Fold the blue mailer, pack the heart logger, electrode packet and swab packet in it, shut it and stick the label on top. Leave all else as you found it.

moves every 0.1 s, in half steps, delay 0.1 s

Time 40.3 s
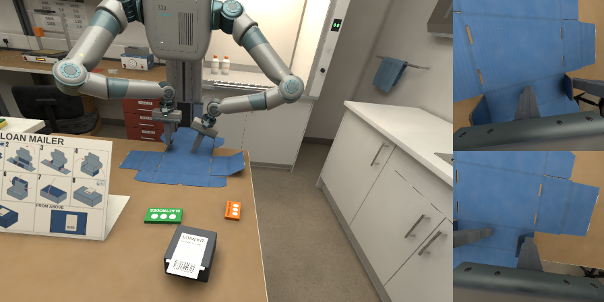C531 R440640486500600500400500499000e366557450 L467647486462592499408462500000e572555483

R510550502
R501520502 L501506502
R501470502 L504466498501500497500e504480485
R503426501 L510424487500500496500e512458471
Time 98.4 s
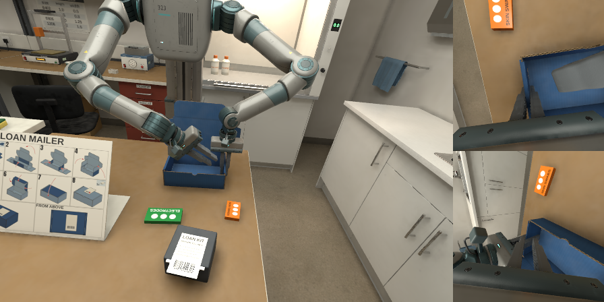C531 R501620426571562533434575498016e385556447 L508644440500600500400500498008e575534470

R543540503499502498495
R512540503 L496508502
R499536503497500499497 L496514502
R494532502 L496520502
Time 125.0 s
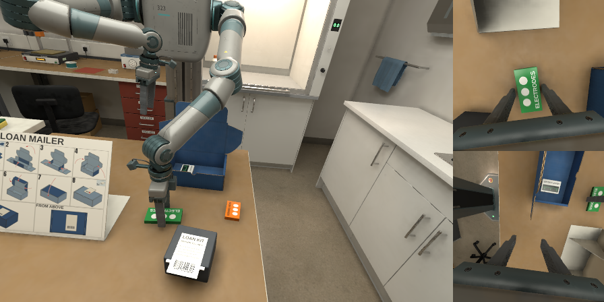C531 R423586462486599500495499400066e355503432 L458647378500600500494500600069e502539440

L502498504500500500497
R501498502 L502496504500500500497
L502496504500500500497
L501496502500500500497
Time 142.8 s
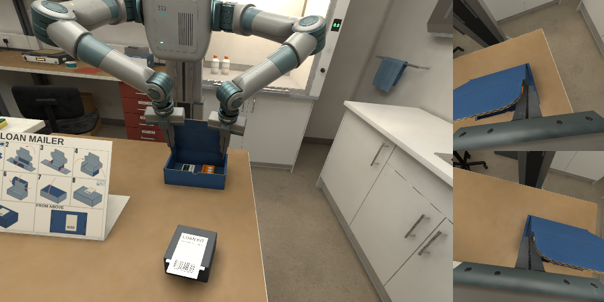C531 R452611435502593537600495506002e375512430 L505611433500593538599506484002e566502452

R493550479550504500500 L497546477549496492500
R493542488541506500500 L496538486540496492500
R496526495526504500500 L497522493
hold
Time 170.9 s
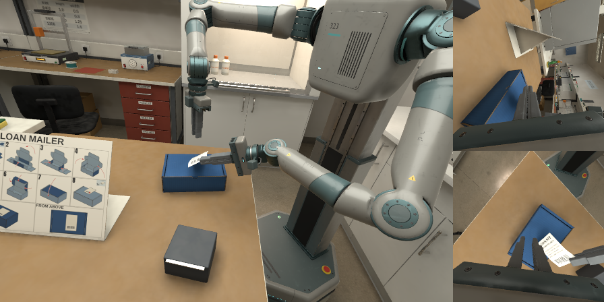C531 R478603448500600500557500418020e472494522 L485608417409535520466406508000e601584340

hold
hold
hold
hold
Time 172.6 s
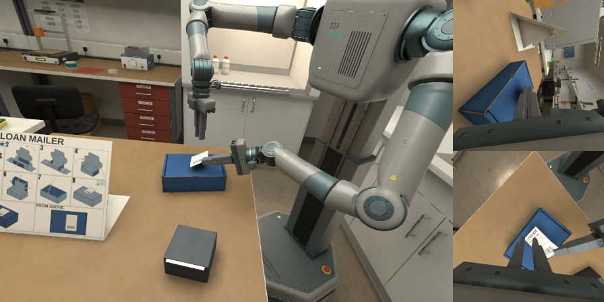C531 R480606448500600500565500424020e472495520 L486618422408534519467406507000e604587345

R506570482500422500500e497558468 L510532498e513508510
R506570482500424500500
R505564487500436500500
R504558490498452501500
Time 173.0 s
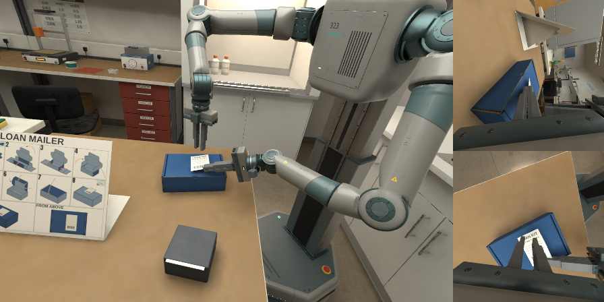C531 R480618445501600500591499459020e471503515 L488624422408534519467406507000e607589347

R504550494499472503500
R503542497 L502498499
R502526499
R502512499500498500500 L502498499500500500510
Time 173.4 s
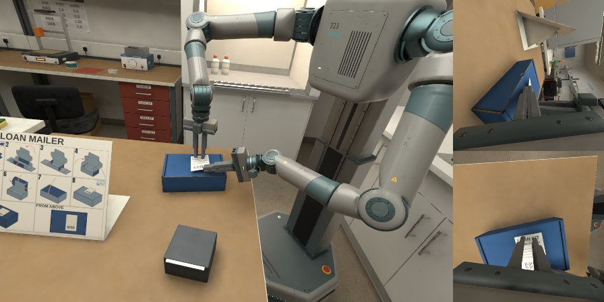C531 R480627444500600500598500479020e471508511 L488624422408534519467406507000e607589347

hold
L504498498
L517492495
L534486492
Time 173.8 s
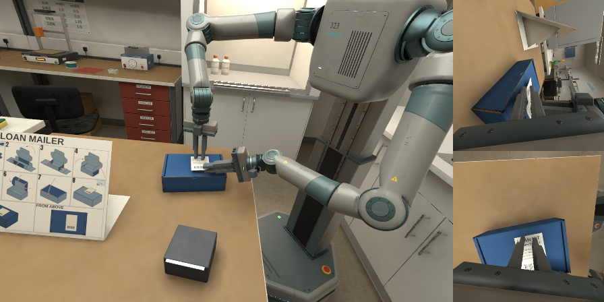C531 R480628444500600500598500480020e471509510 L488624422408534519467406507010e607589347

L547482489
L551482491501500497500
L548494499498498486500
L544508505495498474500
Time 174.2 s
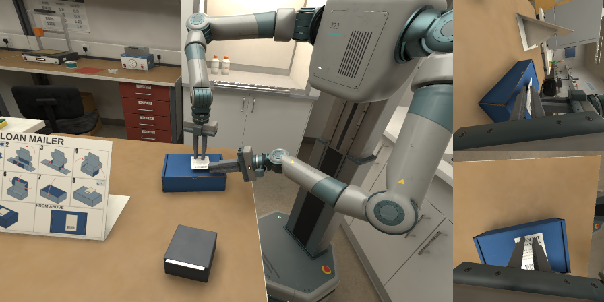C531 R480628444500600500598500480020e471509510 L494622420408534519466406507010e611589344

L532522508493500475500
R503504497 L518532507
R505504481 L508526503
R509506459
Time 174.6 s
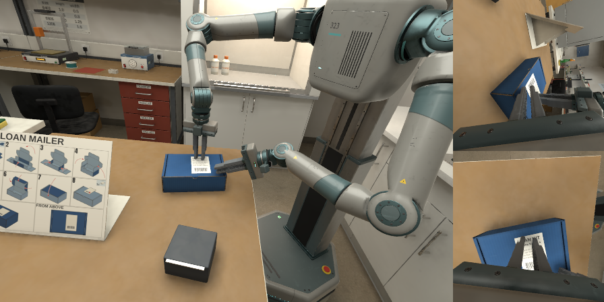C531 R481628444500600501598500480020e471509510 L499626421413546517455411509010e610587342

R510506437
R514506426
R516506426
R519506427
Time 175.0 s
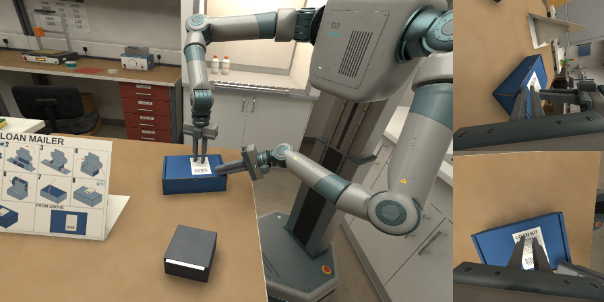C531 R481628437499600501598501480021e471510503 L500626421413546517455411510009e610587342

R517506428
R516498430
R512462451e497478468
R507418480 L503500503
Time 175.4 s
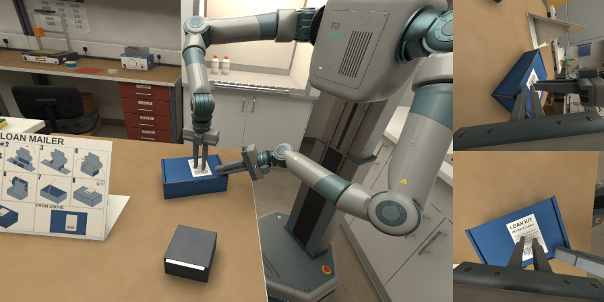C531 R483629424500600501598501480020e471512491 L500626421413546517455411510009e610588343

R500380504 L519470498
R500366515497500499540 L539434494e506482467
R501362517500500500540 L555400492e508476457
R502370514500500500540 L563386489500500500540e510474457
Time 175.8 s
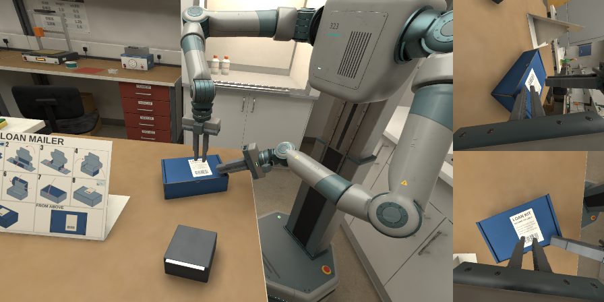C531 R483613424500600500598500480028e469502495 L502622421413547517454412510010e611587341

R502408510502500499540 L564384488500500500540e508478462
R502450506502500499532 L562390487500500500540e506480467
L542422491500500500540
L524456494500500500538
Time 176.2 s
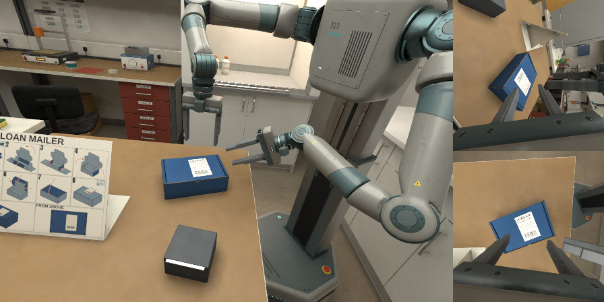C531 R483597426500600500598500480100e469491501 L512604419413547517454412510061e612583334

hold
hold
L503498501
hold
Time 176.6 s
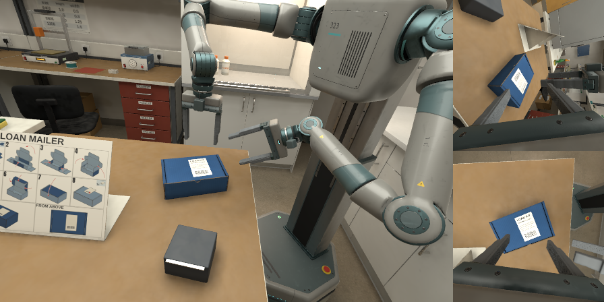C531 R483596426500600500598500480100e469490500 L515598418414547517454412510099e612582333

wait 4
R502498499
hold
hold
R508540488
R512582477
R518618471
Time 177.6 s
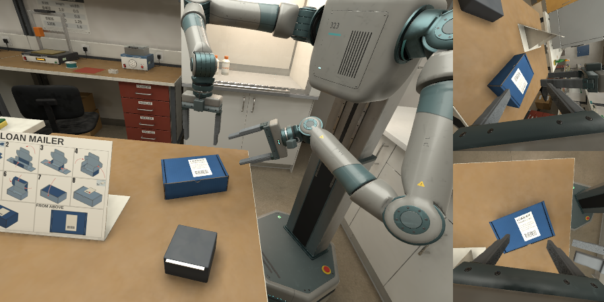C531 R483597425500600500598500480100e469491500 L515598418413547517454412510099e612582333

R517626469498500501460e505586441
R516616471498500501460
R514600477498500501460
R510580487498498501460
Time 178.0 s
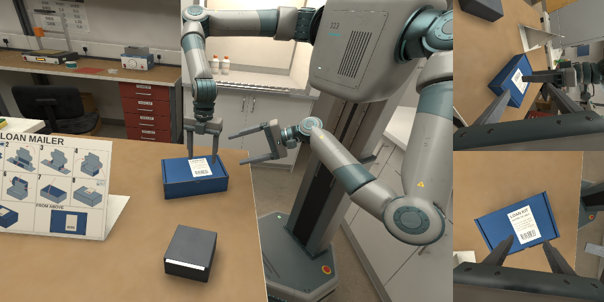C531 R485617420500600500598500480064e470504491 L515599418414547517454412509099e612582333

R506562493498500501465
R504538498
R502516499
R501490502
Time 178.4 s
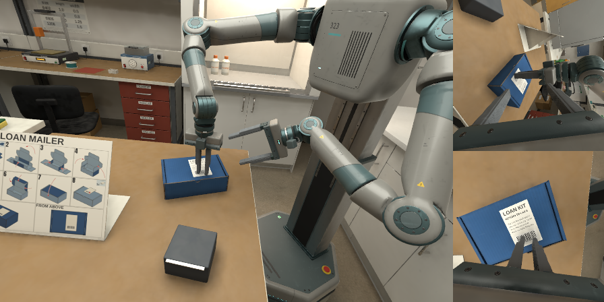C531 R487629418501600500598499480020e471513487 L515598418414547517454412509099e612582333

R501472502
R499436503
R500402504
R501380506
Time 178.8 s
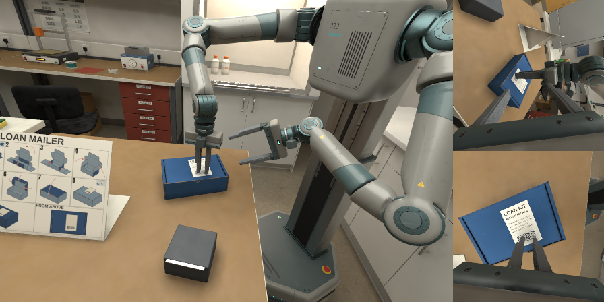C531 R486625419500600500598500480020e471511488 L515599418414547517454412509099e612582333

R501370508500500500540e492412527
R501368508502500499540
R501374506502498499540
R500408504502498499540
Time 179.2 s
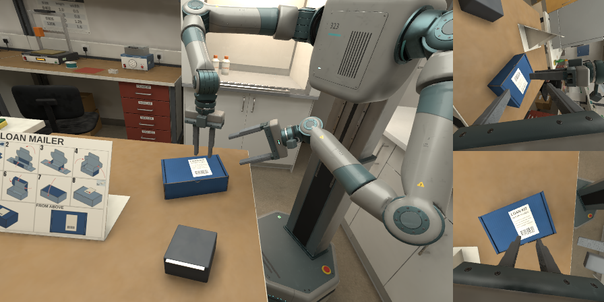C531 R486602420500600499598500480060e469493494 L515599418414547517454412509099e612583333

R502450504502500499538
hold
hold
R503498501500500500500
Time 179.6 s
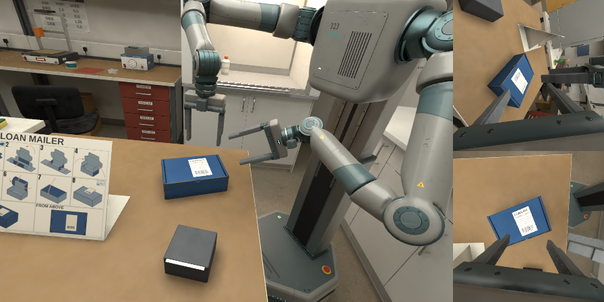C531 R486594420500600500598500480100e469490495 L515599418413547517454412509099e612583333

hold
R503498501
hold
hold
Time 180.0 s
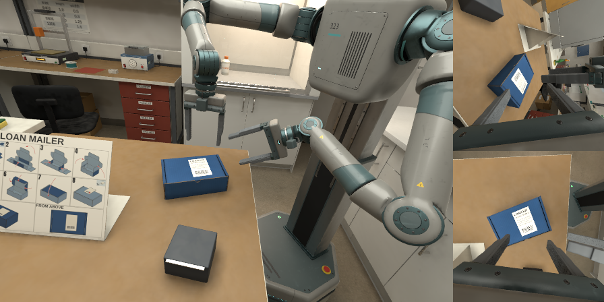C531 R486594420500600500598500480100e469490495 L515599418414547517454412509099e612583333

hold
hold
hold
hold
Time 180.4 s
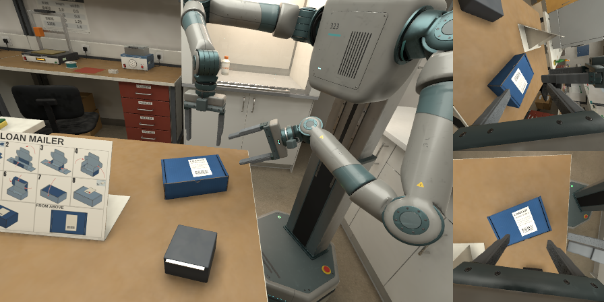C531 R486594420500600500598500480100e469490495 L515599418414547517454412509099e612583333

done
